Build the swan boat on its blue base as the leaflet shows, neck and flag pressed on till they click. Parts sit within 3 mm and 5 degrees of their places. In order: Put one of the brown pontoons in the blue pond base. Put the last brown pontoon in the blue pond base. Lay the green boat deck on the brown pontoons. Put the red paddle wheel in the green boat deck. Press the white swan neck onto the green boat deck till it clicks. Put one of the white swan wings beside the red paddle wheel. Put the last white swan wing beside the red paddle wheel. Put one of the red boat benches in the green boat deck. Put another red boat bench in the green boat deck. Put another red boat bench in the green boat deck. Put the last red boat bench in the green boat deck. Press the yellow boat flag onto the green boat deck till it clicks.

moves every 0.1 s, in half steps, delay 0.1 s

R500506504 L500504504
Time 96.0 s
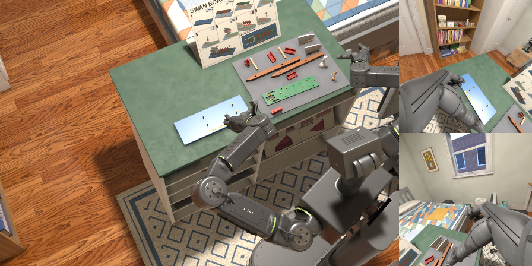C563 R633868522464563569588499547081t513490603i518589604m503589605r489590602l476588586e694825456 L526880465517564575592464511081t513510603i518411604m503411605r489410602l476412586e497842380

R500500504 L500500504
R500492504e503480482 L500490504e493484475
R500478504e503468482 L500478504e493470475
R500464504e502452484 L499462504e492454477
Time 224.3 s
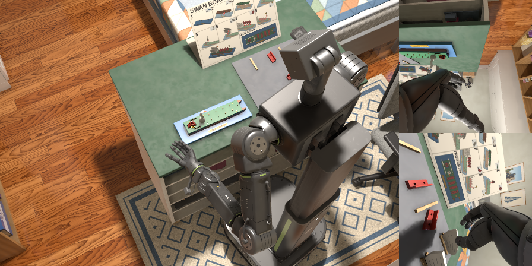C563 R605936590538584538441490580024t513521605i520558606m505558605r492534556l482533550e623901484 L461907441416472546486428432081t513510603i518411604m503410605r489410602l476412586e535875350

R554508486491536481500e486500502
R540506489495526487500e489500502
R523506494497516490500
R512508496
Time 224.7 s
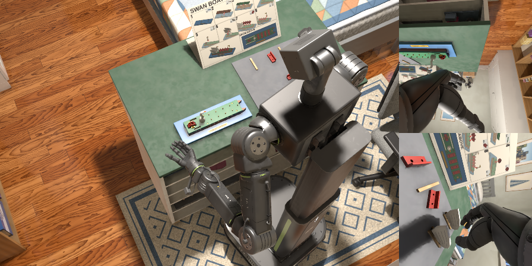C563 R614936587552582525458499591024t513521605i520558606m505558605r492534556l482533550e621901484 L461907441416472546486428432081t513510603i518411604m503410605r489410602l476412586e535875349

hold
hold
hold
R504522501e508500503
R508534503e518498505
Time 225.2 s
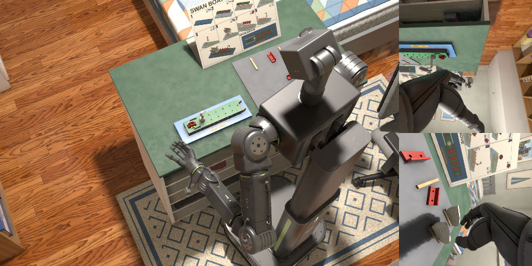C563 R615936587554581524460500591024t513521605i520558606m505558605r492534556l482533550e620901484 L461907441416472546486428432081t513510603i518411604m503410605r489410602l476412586e535875350

R515554506502500501500e529494511
R522566510e535492517
R528574512e529492518
R532574513
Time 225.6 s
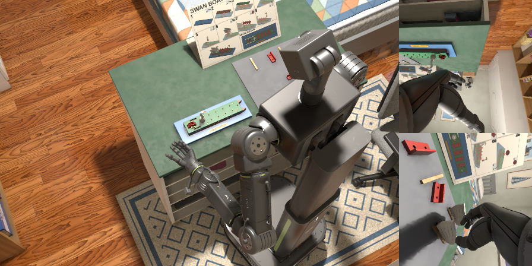C563 R617943588554581524460500592024t513521605i520558606m505558605r492534556l482533550e624900486 L461907441416472546486428432081t513510603i518411604m503410605r489410602l476412586e535875350

R529562511
R521548508
R514530505
R506520502
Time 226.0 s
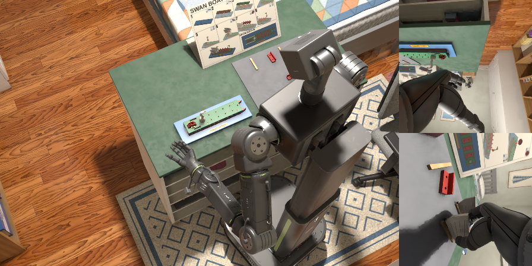C563 R622952590554581524460500591024t513521605i520558606m505558605r492534556l482533550e626899489 L461907441416472546486428432081t513510603i518411604m503410605r489410602l476412586e535875350

hold
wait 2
Rt500503500i500496500m500498500
Rt500505500i500494500m500495500
Rt500505500i500494500
